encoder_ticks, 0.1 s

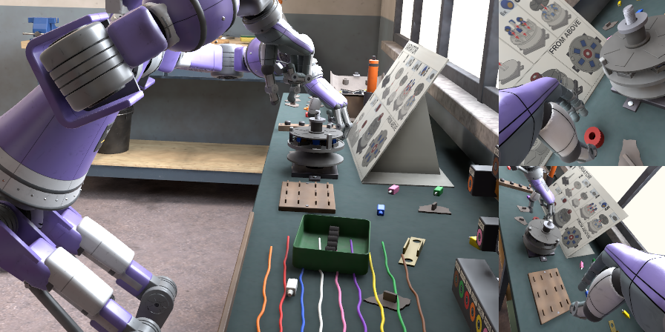R joints 148 77 -82 124 105 -76 11, 432 -223 213, 0 0 -100, 77 64 0, 10, tips 15 29 125, 15 65 125, 7 43 74, -10 40 66. L joints 101 59 -62 117 68 -68 25, 532 172 48, 0 0 -100, -86 50 0, 45, tips 15 -17 124, 24 -77 126, 6 -77 126, -10 -40 66. Torso joints 300. Base. Camera 448 -1292 400, -7 96 -29, 100 7 2
3732,2925,1114,3457,3245,1188,2176,10,15,29,125,15,65,125,7,43,74,-10,40,66,3195,2721,1348,3374,2820,1270,2329,45,15,-17,124,24,-77,126,6,-77,126,-10,-40,66,300,0,0,2048

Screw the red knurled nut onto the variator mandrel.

3732,2925,1114,3457,3245,1188,2176,10,15,29,125,15,65,126,7,43,74,-10,40,65,3190,2721,1346,3374,2815,1275,2329,45,15,-17,124,24,-77,126,6,-77,125,-10,-40,65,300,0,0,2048
